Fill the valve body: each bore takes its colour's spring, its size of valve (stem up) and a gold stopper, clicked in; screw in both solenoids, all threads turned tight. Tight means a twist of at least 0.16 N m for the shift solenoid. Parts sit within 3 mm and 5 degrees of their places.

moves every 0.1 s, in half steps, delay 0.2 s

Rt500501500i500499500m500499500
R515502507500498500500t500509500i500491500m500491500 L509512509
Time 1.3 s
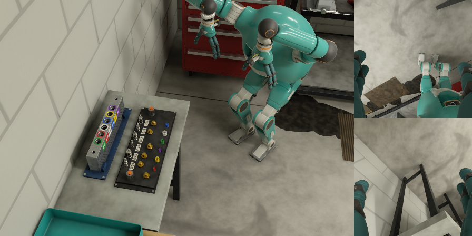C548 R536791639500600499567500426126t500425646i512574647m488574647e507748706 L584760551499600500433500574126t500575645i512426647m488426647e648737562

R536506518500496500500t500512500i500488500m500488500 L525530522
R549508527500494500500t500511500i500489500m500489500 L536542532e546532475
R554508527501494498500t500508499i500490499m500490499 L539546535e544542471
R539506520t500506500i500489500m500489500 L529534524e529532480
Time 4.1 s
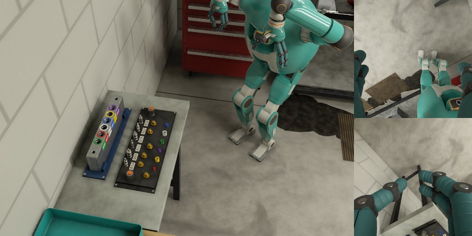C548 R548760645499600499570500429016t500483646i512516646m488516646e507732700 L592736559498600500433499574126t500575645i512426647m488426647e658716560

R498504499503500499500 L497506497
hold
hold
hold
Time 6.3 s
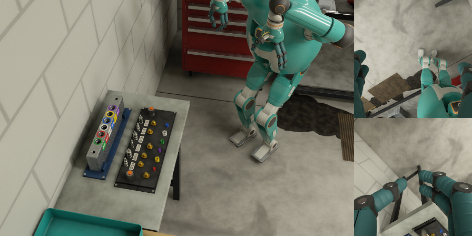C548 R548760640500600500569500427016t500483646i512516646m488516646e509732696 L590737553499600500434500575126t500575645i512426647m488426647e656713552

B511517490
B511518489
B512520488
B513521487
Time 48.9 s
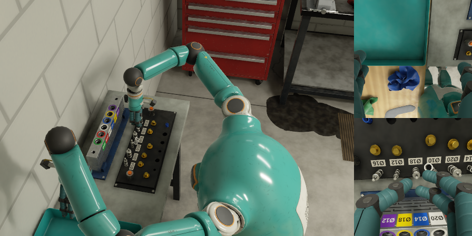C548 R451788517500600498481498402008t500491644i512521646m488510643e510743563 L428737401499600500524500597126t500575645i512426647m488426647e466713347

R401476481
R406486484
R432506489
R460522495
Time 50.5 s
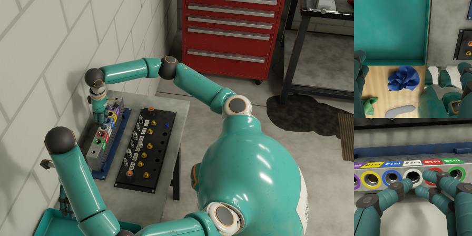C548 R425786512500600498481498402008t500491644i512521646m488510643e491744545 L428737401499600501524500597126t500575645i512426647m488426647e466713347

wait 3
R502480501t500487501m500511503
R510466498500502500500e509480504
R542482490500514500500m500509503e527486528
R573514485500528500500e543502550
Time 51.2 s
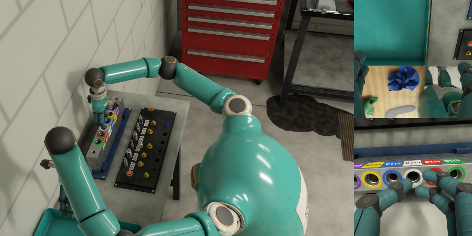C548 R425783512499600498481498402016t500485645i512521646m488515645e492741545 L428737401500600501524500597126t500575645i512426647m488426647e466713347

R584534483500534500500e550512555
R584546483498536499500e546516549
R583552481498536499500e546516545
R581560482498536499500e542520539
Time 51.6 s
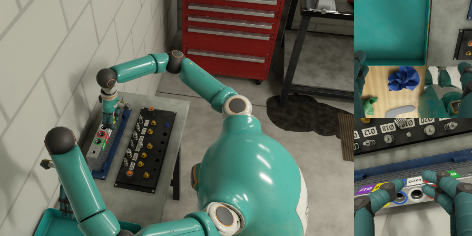C548 R440787509498600499462498408026t500478645i512521646m488520647e501743556 L428737401499600501524500597126t500575645i512426647m488426647e466713347

R575562484500536500500e536518532
R566564486498536499500e531518525
R544558491498536499500
R521546496498532499500
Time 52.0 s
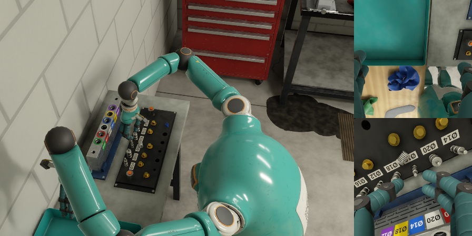C548 R459802505498600498436497423026t500478645i512521646m488520647e509747563 L428737401500600501524500597126t500575645i512426647m488426647e466713347

R507528499501520498500
hold
R498500499500500500500
R500500500
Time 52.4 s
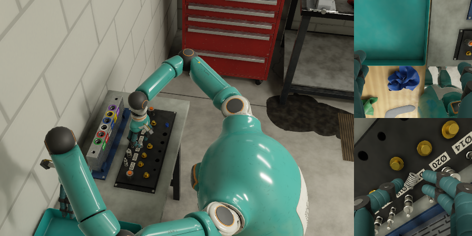C548 R461808504498600499425497434026t500478645i512521646m488520647e510749563 L428737401500600500524500597126t500575645i512426647m488426647e466713347

R500502500
R500514500
R498528499500502500500
R498536499
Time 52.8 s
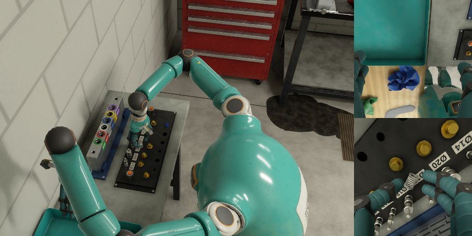C548 R461810504498600498425497434026t500478645i512521646m488520647e510750564 L428737401499600501524500597126t500575645i512426647m488426647e466713347

R498532499500502500500
R498520499500502500500
hold
hold
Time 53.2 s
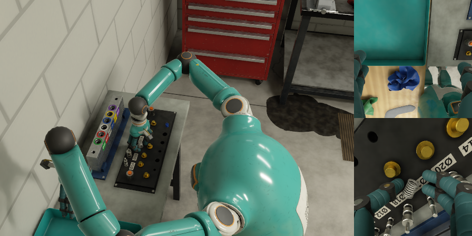C548 R461815504498600498424497435026t500478645i512521646m488520647e509753563 L428737401499600501524500597126t500575645i512426647m488426647e466713347

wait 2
Rt500503501m500497501
Rt500505500m500494498
Rt500506499m500493498
Rt500507499m500493498
Rt500507499m500495499
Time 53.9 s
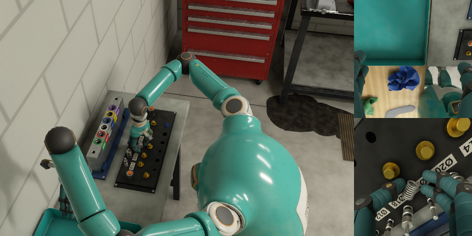C548 R461815504498600498424497435019t500482645i512521646m488516646e509753563 L428737401499600501524500597126t500575645i512426647m488426647e466713347

Rm500495498
Rt500506499m500494498
Rt500506499
hold
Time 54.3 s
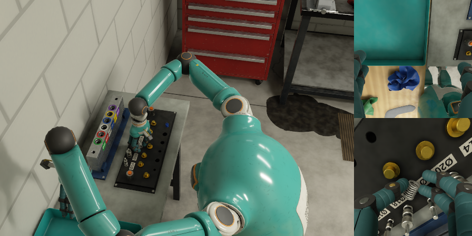C548 R461815504498600498424497435015t500486646i512521646m488515646e509753563 L428737401499600501524500597126t500575645i512426647m488426647e466713347

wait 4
R501502498
hold
hold
hold
R500498500
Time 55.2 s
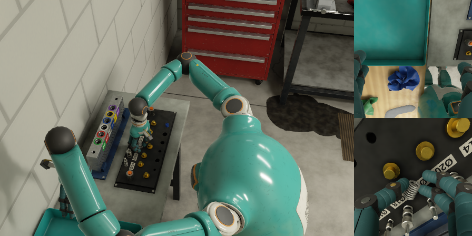C548 R461815504498600498424497436015t500486646i512521646m488515646e509753563 L428737401499600501524500597126t500575645i512426647m488426647e466713347

R500492500
R500486500
R500482500
hold
R500496500
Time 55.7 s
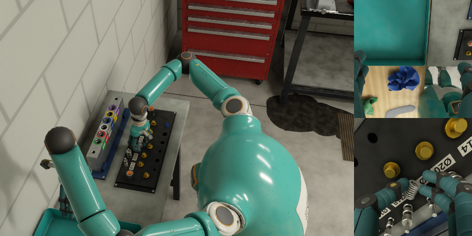C548 R461813504498600498424497435015t500486646i512521646m488515646e509752563 L428737401499600501524500597126t500575645i512426647m488426647e466713347

hold
hold
R500476500
R504452506500494500500
R524446529500468500500
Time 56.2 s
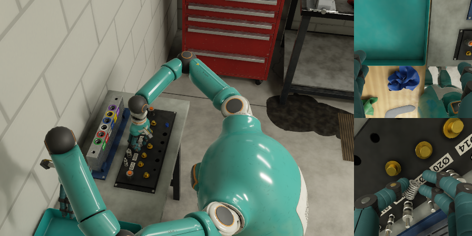C548 R461812504498600498424497435015t500486646i512521646m488515646e510751563 L428737401499600501524500597126t500575645i512426647m488426647e466713347

R549458557501438498500
R567482576501424498500
R571506580501422498500e604480543
R567530574500422496500e597486533
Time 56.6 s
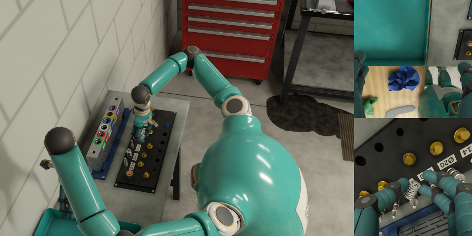C548 R468802512498600498447498415015t500486646i512521646m488515646e523746570 L428737401500600501524500597126t500575645i512426647m488426647e466713347

R558550566500420496500e582492522
R536556541502420496500
R515552516501426498500
R503534503499452497500
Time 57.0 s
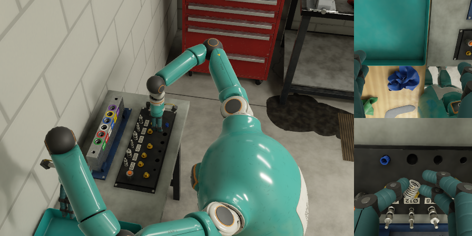C548 R482811528502600499510499400015t500486646i512521646m488515646e539744575 L428736401499600501524500597126t500575645i512426647m488426647e466713347

hold
R500500500
hold
Rt500504499m500495498
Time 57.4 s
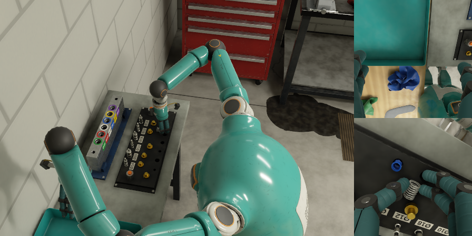C548 R483815528503600499531498405015t500486646i512521646m488515646e539746575 L428737401500600501524500597126t500575645i512426647m488426647e466713347

Rt500501500m500498500
Rt500499500i500501500m500501500
Rt500498500i500503500m500502500
Rt500497500i500504500m500503500
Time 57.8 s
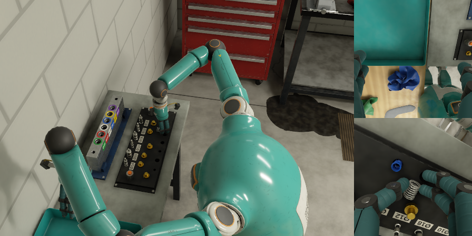C548 R483815528503600499530498405017t500485647i512522646m488516646e539746575 L428737401499600501524500597126t500575645i512426647m488426647e466713347

Rt500496500i500503500m500503500
Rt500495499i500499500
Rt500495499i500497500m500501500
Rt500497499i500495500
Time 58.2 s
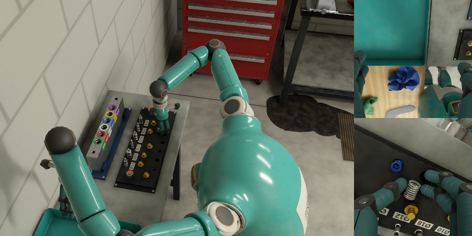C548 R483815528503600499530498405023t500481646i512524646m488519646e539746575 L428737401499600501524500597126t500575645i512426647m488426647e466713347

Ri500497500
hold
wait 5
R500486500
R500472500
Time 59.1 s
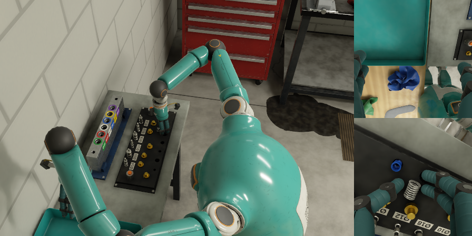C548 R483815528503600499530498405025t500478645i512520646m488519646e539746575 L428737401499600501524500597126t500575645i512426647m488426647e466713347

R500464500
R500468500
R498480499
hold
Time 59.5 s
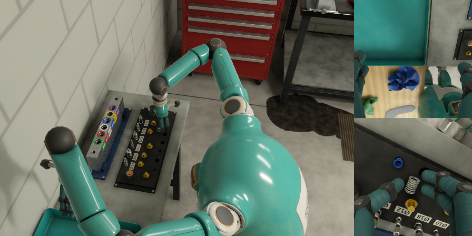C548 R483810528503600499530498405025t500478645i512520646m488519646e540744575 L428737401499600501524500597126t500575645i512426647m488426647e466713347

R500500500
hold
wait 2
R502516501499502502500
R502530501498506504500
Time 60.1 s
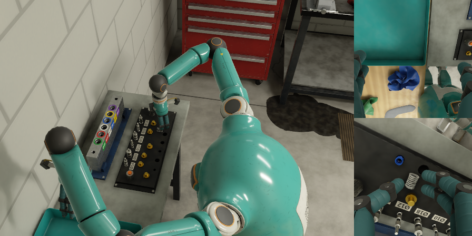C548 R483808528503600499530498405025t500478645i512520646m488519646e540743575 L428737401499600501524500597126t500575645i512426647m488426647e466713347

R504536502497508503500
R503534503497508503500
R502522501
hold
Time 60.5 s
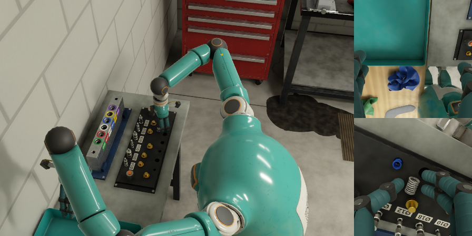C548 R483815529501600497526497403025t500478645i512520646m488519646e541745576 L428737401499600501524500597126t500575645i512426647m488426647e466713347

hold
hold
Rt500506500m500494499
hold
Rt500506499
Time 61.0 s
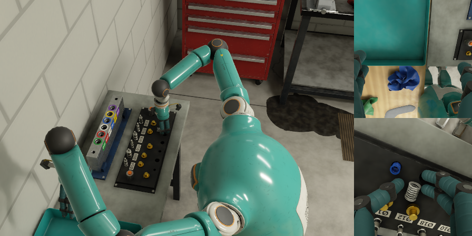C548 R483816529501600497525497403024t500479645i512520646m488519646e542745576 L428737401499600501524500597126t500575645i512426647m488426647e466713347

Rt500507499m500495499
Rm500494498
hold
Rm500493497
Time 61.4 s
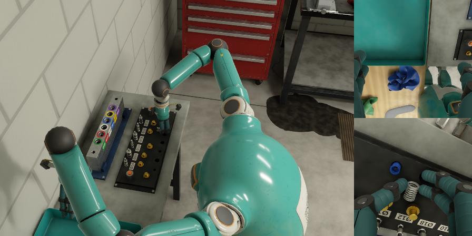C548 R483816529501600497525497403016t500485645i512520646m488515646e542745576 L428737401499600501524500597126t500575645i512426647m488426647e466713347

hold
hold
R500496500m500494498
R500490500
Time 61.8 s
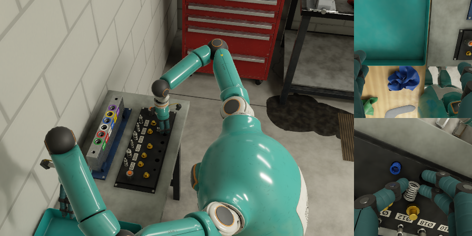C548 R483816529501600497525497403015t500485646i512520646m488515645e542745576 L428737401499600501524500597126t500575645i512426647m488426647e466713347

R499484502
R500484500
R500490500
hold
